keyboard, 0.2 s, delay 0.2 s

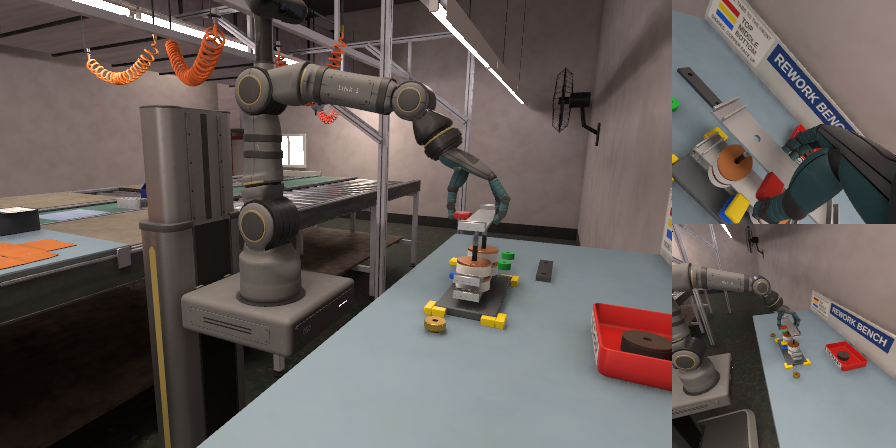R 233 117 696, 1 100 1, 89 0 -47, 60, tips 12 5 105, 18 77 105, 3 78 105. Base. Camera 258, 0 19 98, 100 0 0

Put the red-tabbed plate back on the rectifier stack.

> x15
